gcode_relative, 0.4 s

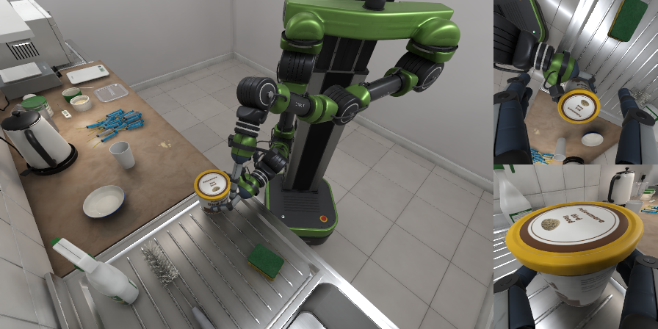R 498 -493 120, 19 -95 -25, -98 -20 3, 90, tips 0 -53 146, 12 55 147, -12 55 147. L 513 -397 248, 0 0 -100, 94 -34 0, 126, tips 0 75 145, 12 -74 147, -12 -74 147. Camera 941 -386 765, -67 0 -74, -4 100 3

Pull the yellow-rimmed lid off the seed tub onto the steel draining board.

T1 G91 G1 X3.3 Y71.1 Z10.5 A1.3 B-1.0 C7.4 S75.8
